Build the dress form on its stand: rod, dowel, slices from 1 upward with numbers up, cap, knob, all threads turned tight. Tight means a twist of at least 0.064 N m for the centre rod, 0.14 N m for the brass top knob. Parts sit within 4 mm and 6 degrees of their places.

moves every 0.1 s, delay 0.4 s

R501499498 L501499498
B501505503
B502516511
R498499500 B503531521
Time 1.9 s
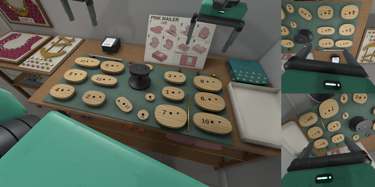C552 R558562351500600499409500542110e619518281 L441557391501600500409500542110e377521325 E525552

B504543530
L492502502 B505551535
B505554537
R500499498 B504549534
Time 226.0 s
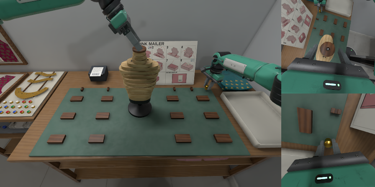C544 R614640409500600500465500594027e617560318 L499549372557582501509496400072e394515313 E500544

R465460490500483500500 L456527508500496498500e473523488
R464462489500483500500e493479501 L459531508500495497500e474524488
R463462489500483500500 L459533508501495497500e476524488
R461462488500482500500 L460534508501495497500e478523487
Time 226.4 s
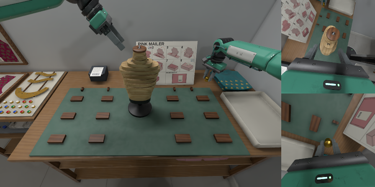C544 R605620407500600500444500583027e620550316 L480551374560580505513496401072e381519307 E500544

R461464487500482500500 L462535507501494497500
R461465488500482500500 L463536507501493497500
R462465487500483500500 L464536507502493497500
R462465486500483500500 L465537505502493497500
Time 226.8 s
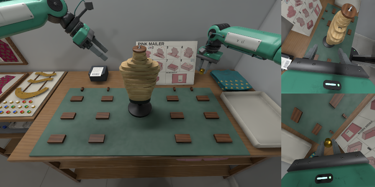C544 R589603403500600500424500566027e620540315 L461565378563577509520496402072e368530300 E500544

R462464486500482500500 L466536504502493497500
R463464486500482500500 L473528502501495498500
R463464486500482500500 L480520501500497499500e495508494
R463464485499482500500 L489511501501498499500
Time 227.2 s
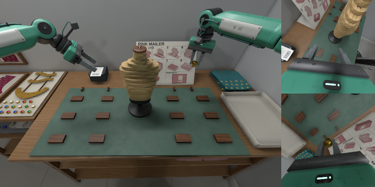C544 R572588399500600500410500543027e616532315 L445581382565574517529496404072e359540293 E500544

R463464484499482500500e475482505 L495505500
R463465484500483500500
R463466483501483500500
R461468483500484500500 L501498499
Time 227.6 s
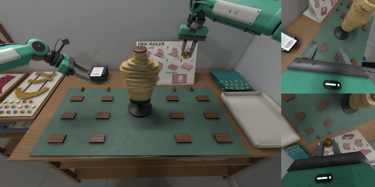C544 R555572393500600501401500516027e610525317 L433594384566571523536496407072e354547288 E500544

R460470483500484500500 L501499499
R459474482500485500500
R457477480500485501500e469487503
R456481480500486501500
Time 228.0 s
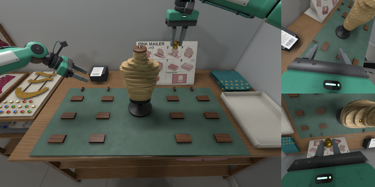C544 R538557387500600500401500489027e600517318 L431596384567571524537497407072e354548287 E500544

R457486481500488500500
R464491484500491500500
R475495488500493500500
R487497493
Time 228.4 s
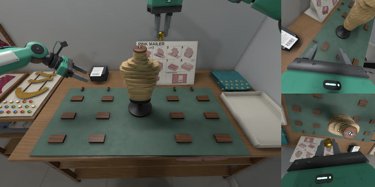C544 R519545379500600500406500466027e588511319 L431596384566571524537497407072e354548287 E500544

R494498496500498501500
hold
R500499498
hold
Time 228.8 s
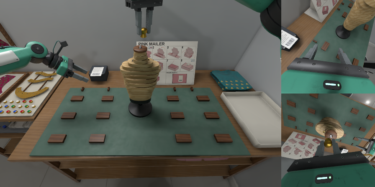C544 R503541373500600500412500452027e577508320 L431596384567571524537497407072e354548287 E500544

hold
hold
hold
R503499499 L502498499
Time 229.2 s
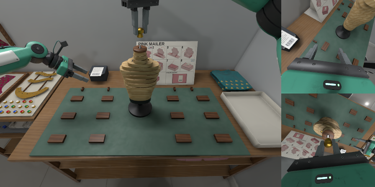C544 R501541372500600500413499450027e575508320 L431596384566571524537497407072e354548287 E500544

R504500499 L503498499
hold
hold
hold
R501509498
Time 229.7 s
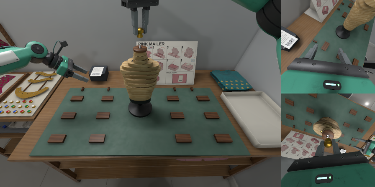C544 R501541372500600500413500450027e576508320 L431596384566571524537497407072e354548287 E500544

R500518497
R501517498
R501511499
R501508498
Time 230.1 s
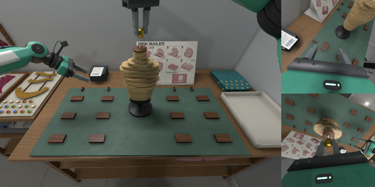C544 R501541372500600500413500450027e576509320 L432596384566571524537497407072e354548287 E500544

R501507498e499501501
Re499500500
hold
hold
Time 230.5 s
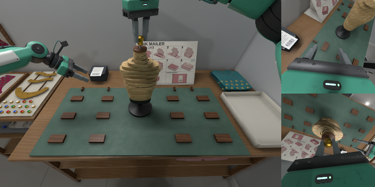C544 R501548372500600500413500450027e578512322 L431596384566571524537497407072e354548287 E500544

R501500498500511500500
R501500498500525500500
R501500498500538500500
R501500498500548500500e495491496
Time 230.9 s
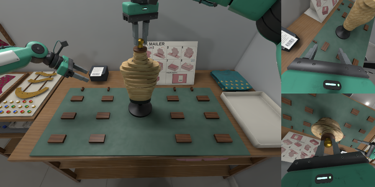C544 R501550372500600499413499450027e579512322 L432596384566571524537497407072e354548287 E500544

R501500498500552500500
R500500499499554500500
R500500499499553500500e493490495
R501500499500553500500 L501499499
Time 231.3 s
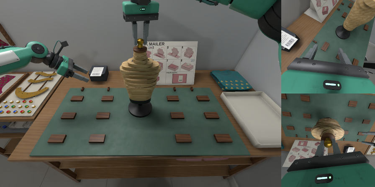C544 R501550372500600500401500483027e578510321 L432596384566571524537497407072e354548287 E500544

R501500499500553501500
R501500499499553501500e493490494
R501500499499554500500
R501500499500554500500
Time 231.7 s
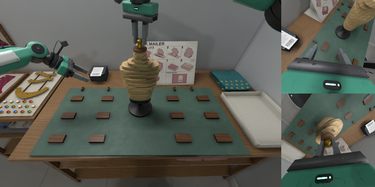C544 R501550372500600500420500560027e577505318 L431596384566571524537497407072e354548287 E500544

R501500499500553500500e491489493
R501500499499553501500
R501500499499554501500
R501500499499553501500e488489492
